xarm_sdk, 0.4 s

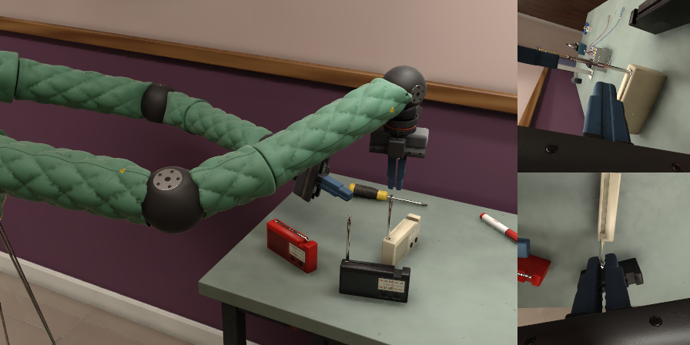R 991 -480 202, 0 0 -100, 83 -55 0, 5. L 916 -402 146, 55 -81 -21, -19 12 -97, 0. Camera 376 -1641 886, 24 86 -45, 96 -27 -2
right.set_servo_cartesian([991.5, -479.7, 202.0, -179.9, 0.3, 56.5])
right.set_gripper_position(42)
left.set_servo_cartesian([915.8, -401.8, 145.9, -102.2, -5.0, -144.7])
left.set_gripper_position(0)

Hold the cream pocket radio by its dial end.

right.set_servo_cartesian([1051.5, -435.2, 178.8, -179.5, 4.1, 45.0])
right.set_gripper_position(464)
left.set_servo_cartesian([916.4, -401.3, 145.9, -102.1, -5.1, -144.8])
